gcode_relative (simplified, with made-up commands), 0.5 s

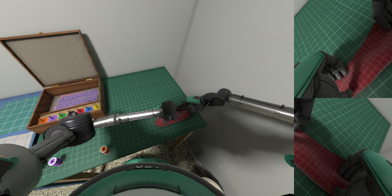R 422 -255 18, -13 -3 -99, 84 53 -12, 28, tips 15 25 124, 21 69 125, 4 68 125, -12 69 122, -28 72 109. L 359 -97 20, -20 -6 -98, -97 -13 20, 30, tips 15 -24 124, 22 -69 125, 4 -68 125, -13 -70 122, -28 -72 109. Base. Head 0 48. Camera 107 0 549, 62 0 -79, 0 -100 0

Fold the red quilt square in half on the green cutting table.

T1 G91 G1 X13.6 Y5.1 Z-1.5 A0.0 B0.0 C0.0 S31.3
T1 M100 (index) 0.5 1.0 0.0
T1 M100 (middle) 0.7 2.1 -0.1
T2 G91 G1 X13.6 Y5.3 Z-2.7 A0.0 B0.0 C0.0 S30.5
T2 M100 (index) -1.1 0.4 -0.1
